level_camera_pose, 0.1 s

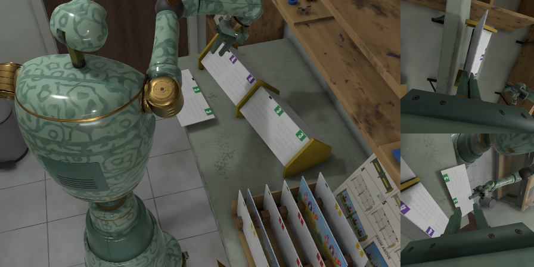R 45 1057 1354, -54 84 -5, -80 -53 -28, 28. L -150 1316 1417, 94 1 34, 1 -100 1, 2. Base. Camera 1357, -1 74 67, 100 2 0
R511764588446584495420447472028 L463829604594501534501400501002 B500500500

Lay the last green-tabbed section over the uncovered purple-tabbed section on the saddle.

R506761579435575492427435478028 L463829604594501534500400501000
